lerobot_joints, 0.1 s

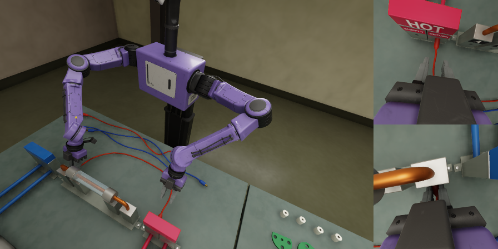R joints 92 23 57 76 67 54 -139, 624 -129 73, 36 4 -93, 11 -99 0, 17. L joints 129 68 26 119 47 53 -126, 498 343 139, 45 5 -89, 12 -99 0, 34. Torso joints 820. Base. Camera 749 501 876, -64 -31 -70, -53 84 12
{"right_j1.pos": 92.1, "right_j2.pos": 23.3, "right_j3.pos": 57.0, "right_j4.pos": 76.3, "right_j5.pos": 66.8, "right_j6.pos": 53.6, "right_j7.pos": -139.0, "right_grip.pos": 18, "left_j1.pos": 129.0, "left_j2.pos": 67.7, "left_j3.pos": 25.8, "left_j4.pos": 118.8, "left_j5.pos": 47.1, "left_j6.pos": 53.0, "left_j7.pos": -126.4, "left_grip.pos": 37, "t1.pos": 819.6, "forward.pos": 0.0, "left.pos": 0.0, "turn_left.pos": 0.0}

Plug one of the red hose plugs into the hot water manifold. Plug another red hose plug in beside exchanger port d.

{"right_j1.pos": 91.8, "right_j2.pos": 23.1, "right_j3.pos": 56.8, "right_j4.pos": 76.1, "right_j5.pos": 63.4, "right_j6.pos": 51.0, "right_j7.pos": -135.2, "right_grip.pos": 0, "left_j1.pos": 127.7, "left_j2.pos": 66.6, "left_j3.pos": 26.5, "left_j4.pos": 117.3, "left_j5.pos": 48.4, "left_j6.pos": 51.9, "left_j7.pos": -126.6, "left_grip.pos": 37, "t1.pos": 819.6, "forward.pos": 0.1, "left.pos": 0.0, "turn_left.pos": 0.0}
